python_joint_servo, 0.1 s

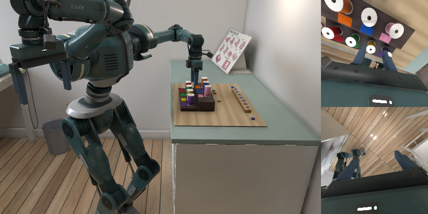R joints 122 -11 85 94 57 98 92, 340 -486 338, 0 0 -100, 0 -100 0, 110. L joints 71 92 -69 133 -88 91 -94, 297 356 131, 0 0 -100, 70 -72 0, 47. Torso joints 374. Base. Camera 934 -822 568, -54 74 -40, 81 59 0
right.servo_j([2.130, -0.186, 1.475, 1.646, 1.002, 1.710, 1.613])
right.gripper.move(0.110)
left.servo_j([1.248, 1.612, -1.213, 2.330, -1.538, 1.584, -1.647])
left.gripper.move(0.047)
torso.move(0.374)
base.move(0.000, 0.000, 0.000)

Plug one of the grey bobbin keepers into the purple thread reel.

left.servo_j([1.271, 1.476, -1.165, 2.137, -1.537, 1.674, -1.710])
left.gripper.move(0.031)
